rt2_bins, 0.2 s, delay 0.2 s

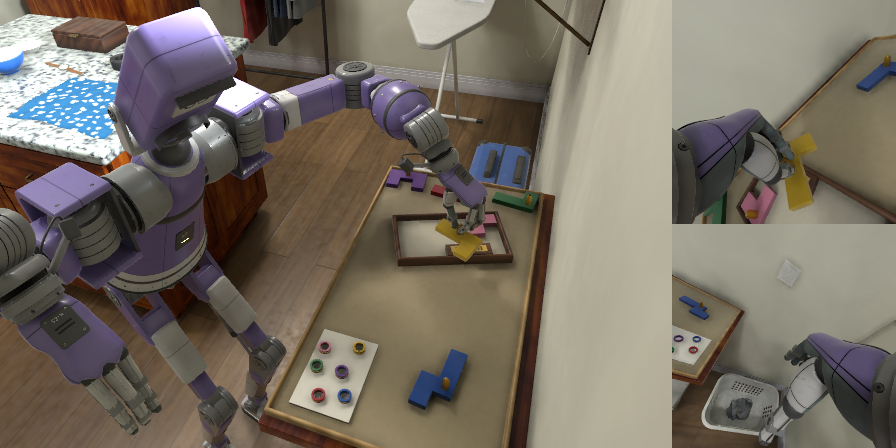R 378 -339 298, 0 0 -100, 100 0 0, 96, tips 15 -12 123, 21 106 124, 4 106 125, -13 107 122. L 525 352 114, 0 0 -100, -100 -1 0, 5, tips 15 -36 124, 24 -54 125, 6 -56 125, -10 -43 56. Base. Camera 818 -436 854, -47 58 -67, 81 59 -5

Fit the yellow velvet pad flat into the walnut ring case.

0 128 128 128 128 128 128 0 128 128 128 128 128 128 128 128 128 128 128 128 110 149 126 128 127 175 255 128 128 128 128 128 128 128 128 128 128 128 128 128 128 128
